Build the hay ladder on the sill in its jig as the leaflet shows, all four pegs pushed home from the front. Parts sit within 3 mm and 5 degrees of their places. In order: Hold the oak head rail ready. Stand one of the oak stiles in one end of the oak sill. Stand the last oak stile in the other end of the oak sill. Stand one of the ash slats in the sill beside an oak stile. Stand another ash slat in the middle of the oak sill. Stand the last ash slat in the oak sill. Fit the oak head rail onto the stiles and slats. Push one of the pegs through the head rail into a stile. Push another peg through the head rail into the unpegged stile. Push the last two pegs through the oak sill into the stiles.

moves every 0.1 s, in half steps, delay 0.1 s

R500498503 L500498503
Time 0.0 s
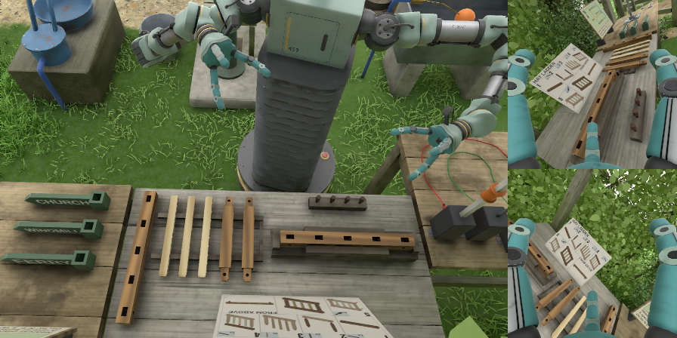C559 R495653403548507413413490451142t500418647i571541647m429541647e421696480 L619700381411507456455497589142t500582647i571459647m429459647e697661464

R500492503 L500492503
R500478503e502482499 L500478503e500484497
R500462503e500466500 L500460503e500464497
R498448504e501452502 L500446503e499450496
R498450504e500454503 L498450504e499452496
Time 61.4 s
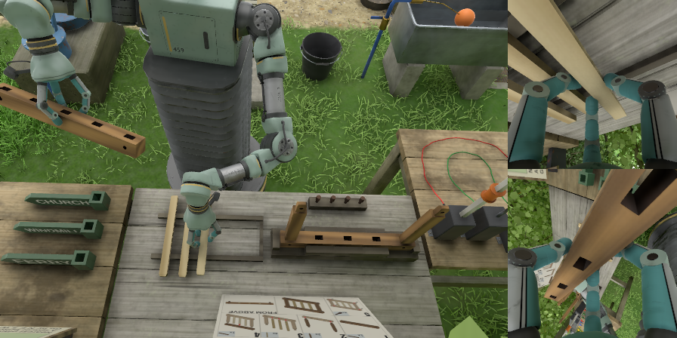C559 R390670389511587452535542584044t500464647i523514645m478514645e329636458 L466762342497596471600503499029t500525647i519489645m482489645e527715397

L539422507501442560500e580508526
L545426508501434568500e587520539
L549428510502430572500t500492497i500505499m500506499
L551432513502430572500
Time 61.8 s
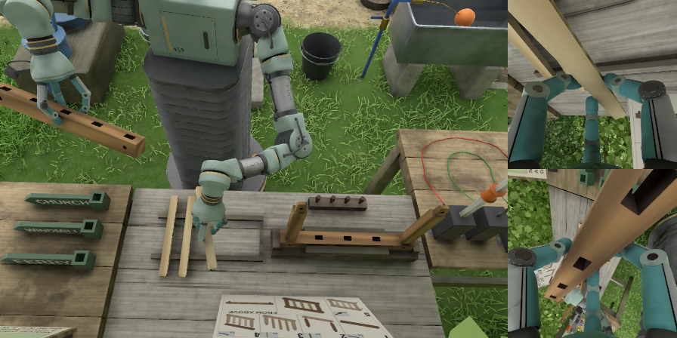C559 R391670389511587452535542584044t500464647i523514645m478514645e329636458 L471748342475591467588536532029t500525647i519489645m482489645e543716403

L553434516502430572500
L558438520502430572500
L562442522502430572500e569540586
L567444526502430572500e560546595
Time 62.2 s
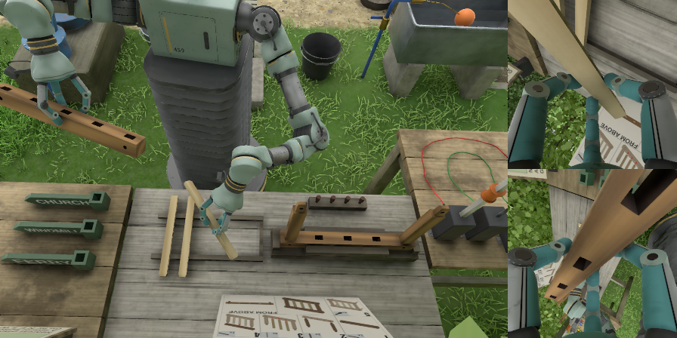C559 R391670389511587452535542584044t500464647i523514645m478514645e329636458 L478739344458579456553561558029t500525647i519489645m481489645e554719411

L571446528502430572500e547552601
L578450530501430573500
L585454533502430572500
L597458537502430572500
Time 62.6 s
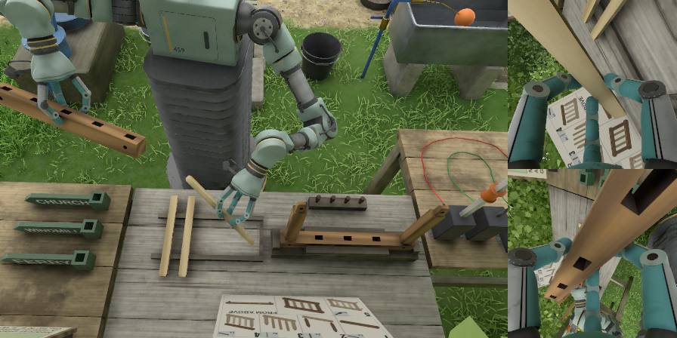C559 R391670389511587452535542584044t500464647i523514645m478514645e329636458 L490729347450560438498571570030t500525647i519489645m481489645e564727427

L612462541502430572500e503558628
L628466542501430570500e492558633
L639470541501432568500e483552628
L649476537501438563500e483538615
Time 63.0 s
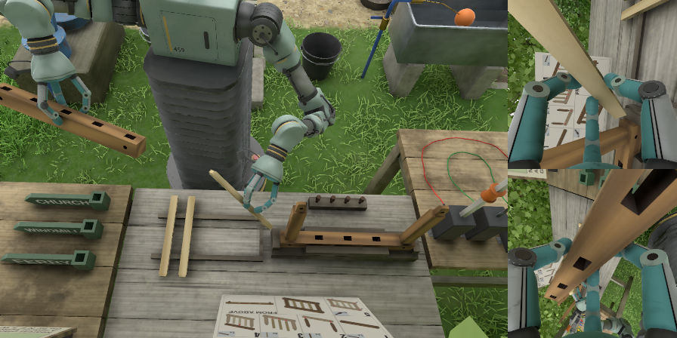C559 R391670389511587452535542584044t500464647i523514645m478514645e329636458 L507723353457542420444558560030t500525647i519489645m481489645e566736448

L653480529501446556500e491524597
L659486520501454546500e505506580
L661490509501464536500e523490560
L663494502501470529500
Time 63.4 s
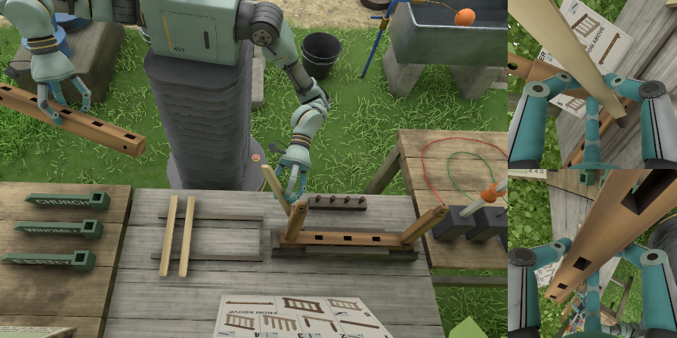C559 R391670389511587452535542584044t500464647i523514645m478514645e329636458 L536719358475531408411530534030t500525647i519489645m481489645e567740469

L664496496500476524500
L665496493501478522500
L663498492499480520500e544462518
L663496492499480520500e539464507
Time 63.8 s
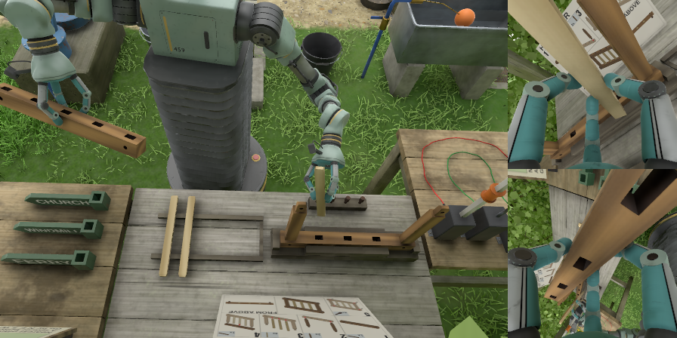C559 R391670389511587452535542584044t500464647i523514645m478514645e329636458 L560719357483529406404518523029t500525647i519489645m481489646e573736474

L661496491499480520500e538464498
L651498488501480519500e535466487
L635502480502482516500e531468475
L608506470501486512500e524474461
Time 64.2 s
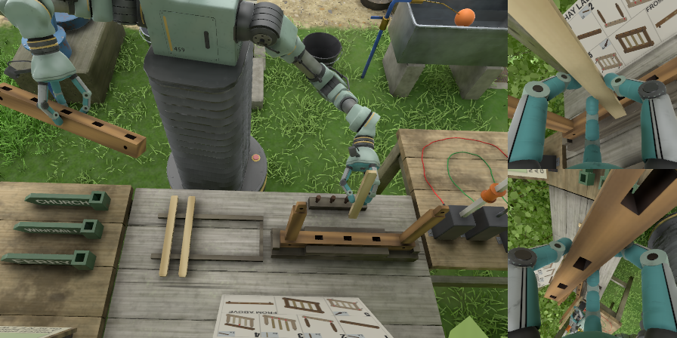C559 R391669389511587452535542584044t500464647i523514645m478514645e329636458 L587719355490527404401506512029t500525647i519489645m481489646e580729475

L581510455500490507500e516480447
L552514446499494506500
L533516440
L519516447
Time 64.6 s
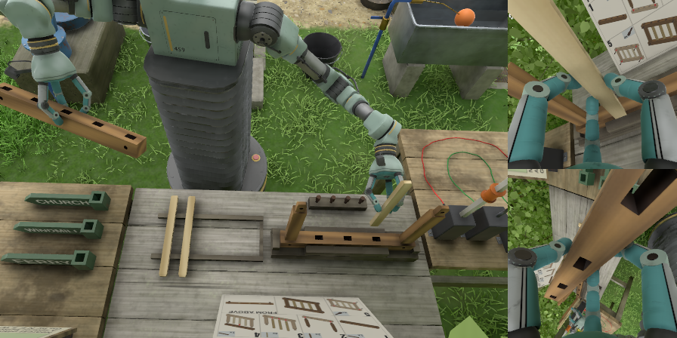C559 R391669389511587452535542584044t500464647i523514645m478514645e329636458 L602721348494527404400500506030t500525647i519489645m481489646e583725468

L511512460
L504506478
L501500492
hold
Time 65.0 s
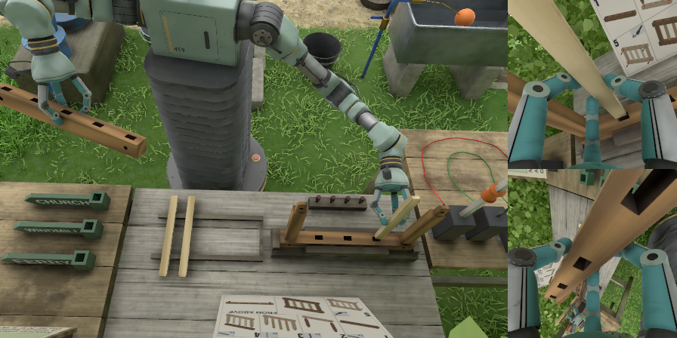C559 R391670389511587452535542584044t500464647i523514645m478514645e329636458 L605724340495527404400500506030t500525647i519489645m481489646e583724460

hold
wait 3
L497494502
hold
hold
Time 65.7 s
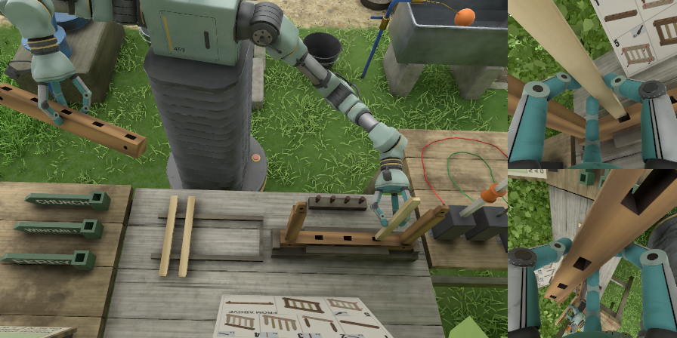C559 R391670389511587452535542584044t500464647i523514645m478514645e329636458 L605724339495527404400500505030t500525647i519489645m481489646e583724460

L498496504
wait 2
L500498503
L500502503501500502500
L501508504
L501510504504502502500
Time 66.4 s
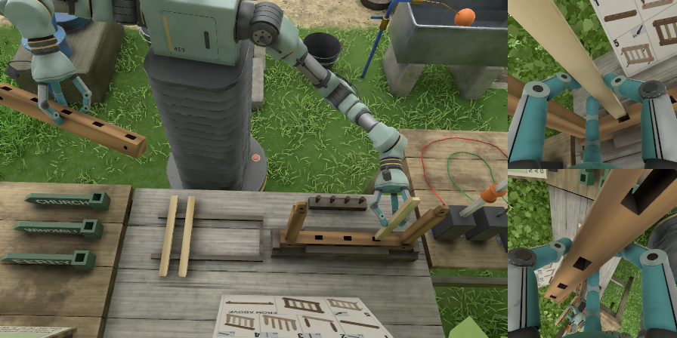C559 R391670389511587452535542584044t500464647i523514645m478514645e329636458 L605724339495527404400500505030t500525647i519489645m481489646e583724460

L501512504
L500510503
L498512504
L497512502
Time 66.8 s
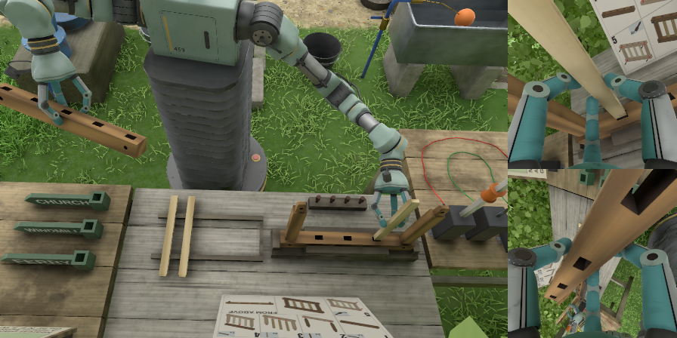C559 R391669389511587452535542584044t500464647i523514645m478514645e329636458 L605726340494529404400499506030t500525647i519489645m481489646e583724460

L498512504
L500510503
L500510503
L500510503
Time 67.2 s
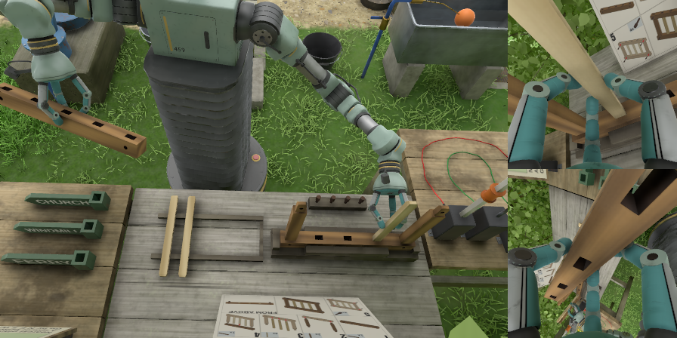C559 R391670389511587452535542584044t500464647i523514645m478514645e329636458 L605729340494529404400499506030t500525647i519489645m481489646e582725460

L500512503
L500512503
L498512501
L498512501
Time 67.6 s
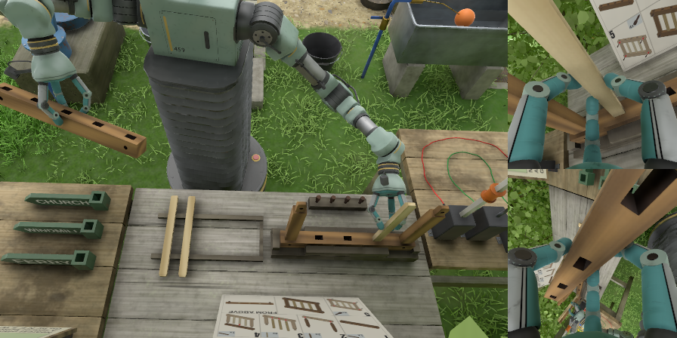C559 R391670389511587452535542584044t500464647i523514645m478514645e329636458 L605732340494529404400498506030t500525647i519489645m481489646e581726460

L498510501
L500510503
L500510503
L500510503
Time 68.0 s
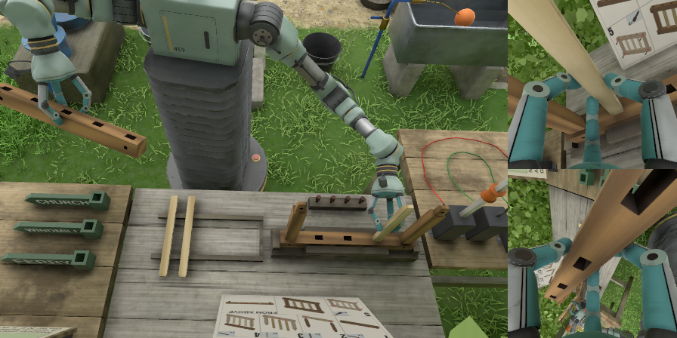C559 R391670389511587452535542584044t500464647i523514645m478514645e329636458 L605734340494529405400499506030t500525647i519489645m481489646e580727459

L498510504
L498510504
hold
L500502503
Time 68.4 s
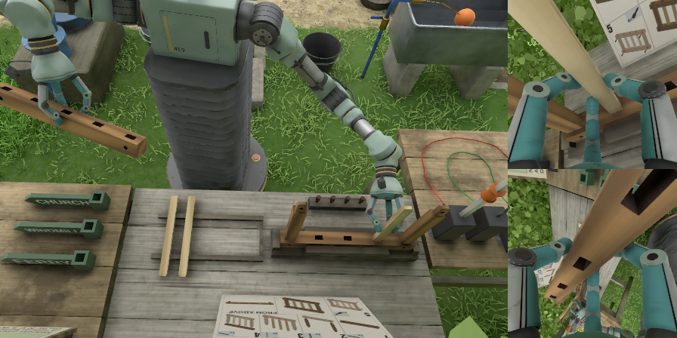C559 R391670389511587452535542584044t500464647i523514645m478514645e329636458 L605736340494529404400499506030t500525647i519489645m481489646e579728459

hold
hold
Lt500494498i500503500m500504500
Lt500498500i500501500m500501500
Lt500501500i501500500m499500500
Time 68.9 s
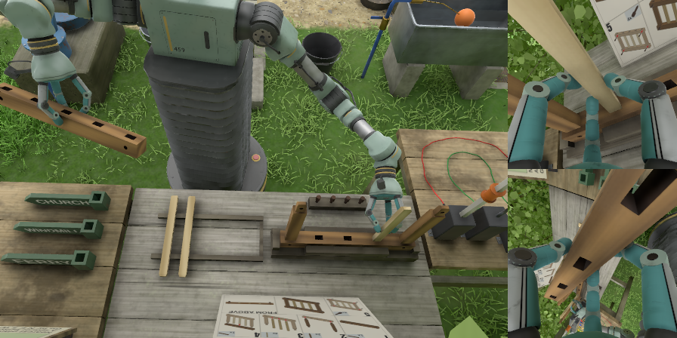C559 R391670389511587452535542584044t500464647i523514645m478514645e329636458 L605737340494529404400499506030t500525647i519489646m481489646e579728459

Lt500502500i502499500m498499500
Lt500503500i504498500m496498500
Lt500504499i505498500m495497500
Lt500507499i508496500m492496500
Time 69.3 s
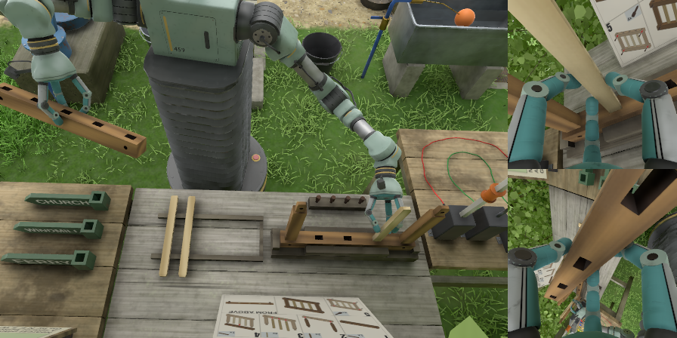C559 R391670389511587452535542584044t500464647i523514645m478514645e329636458 L605737340494529404400499506034t500528647i520488646m480488646e579728459

Li507496501m493496501
Lt500503500
Li503498501
hold
